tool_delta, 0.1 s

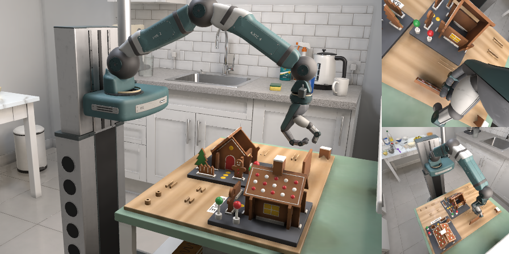R 357 376 1117, 49 80 -35, -65 60 46, 10, tips 15 11 113, 20 35 105, 6 36 101. Base. Camera 489, 1 28 96, 100 -2 0

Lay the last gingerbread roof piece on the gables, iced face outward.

R500502503500500500501t500500500i500500500m500500502 B500500500
